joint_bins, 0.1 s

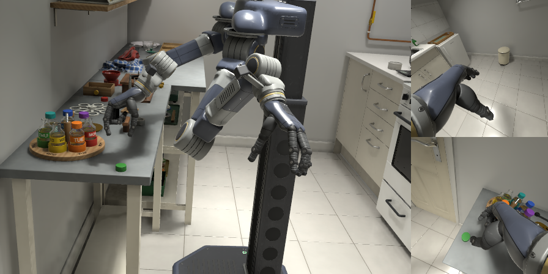R joints -25 68 -72 72 25 -79 101, 433 282 109, 1 41 -91, 100 -2 1, 30, tips 15 16 124, 15 78 126, 6 44 74, -10 40 66, -22 39 60. L joints 51 43 49 119 -30 -93 13, 63 646 184, 24 34 -91, 64 -76 -12, 96, tips 15 12 123, 21 -106 124, 4 -106 125, -13 -107 122, -28 -104 102. Torso joints 589. Base. Camera 289 1512 546, -8 -94 -34, -100 6 7

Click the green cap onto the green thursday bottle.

125 124 126 119 129 137 120 79 128 128 128 128 128 128 128 128 128 128 128 128 128 128 128 128 128 128 128 128 128 128 255 128 128 128 128 128 128 128 128 128 128 128 128 128 128 128 128 128 128 128
